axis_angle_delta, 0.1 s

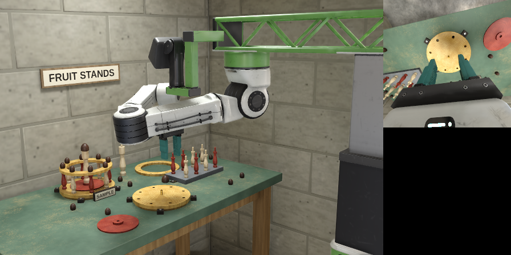R 637 40 200, 0 -1 -100, 0 100 -1, 53. Base. Camera -462 1088 625, 67 -71 -21, -73 -69 -1

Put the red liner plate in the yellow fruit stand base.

position: 0.4 4.9 -2.4; rotation: 0.92 -0.18 0.35 0.3
base: 0.0 0.0 0.0
